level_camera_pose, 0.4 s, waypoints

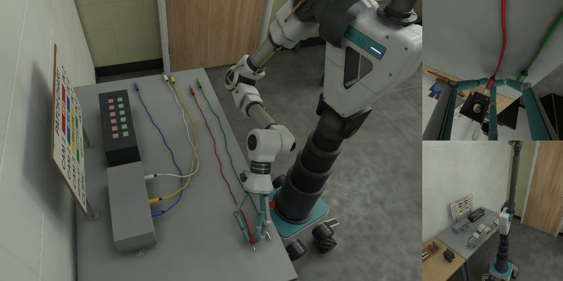R 166 891 360, -4 71 -70, 100 0 -6, 6, tips 0 -17 199, 6 3 197, -4 4 198. Base. Camera 920, 3 77 64, 100 -4 0
R542723340496571430600500494006t500500500i500500500m500500500 B500500500

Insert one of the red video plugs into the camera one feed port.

R533713341478578442593500464032t500534485i481479487m521476485
